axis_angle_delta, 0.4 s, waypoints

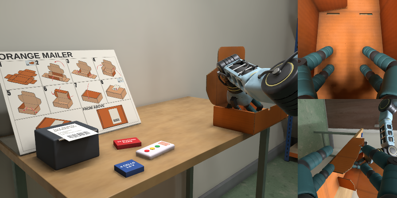R 257 -181 850, 14 94 -31, 6 30 95, 47, tips 18 -31 131, 19 32 131, -19 31 131, -19 -32 131. L 411 -3 808, -9 -57 -82, -99 15 0, 47, tips 19 32 131, 19 -31 130, -19 -32 131, -19 31 131. Base. Camera 120 947 1057, 60 -78 -19, -80 -61 -1

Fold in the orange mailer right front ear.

right position: 4.8 3.3 -0.2; rotation: -0.02 -0.93 0.37 0.8; gripper: 4.7; thumb: 0.0 0.0 -0.1; index: 0.0 0.0 0.0; middle: 0.0 0.0 0.0; ring: 0.0 0.0 0.0
left position: 0.0 0.0 -0.8; rotation: -0.58 -0.65 0.49 0.3; gripper: 4.7; thumb: 0.0 0.0 0.0; index: 0.0 0.0 0.0; middle: 0.0 -0.3 0.0; ring: 0.0 0.2 0.1
